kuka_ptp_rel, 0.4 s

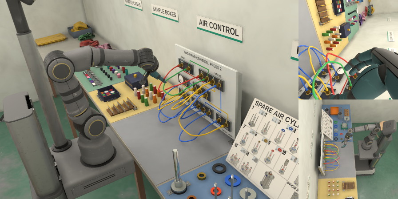R joints -12 -20 -15 126 -133 -50 50, 419 82 344, 61 0 -79, 0 100 0, 50, tips 13 8 105, 18 70 105, 4 71 105. Torso joints 580. Base. Camera -85 -971 881, 34 81 -48, 89 -44 -12

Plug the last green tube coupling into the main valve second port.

END
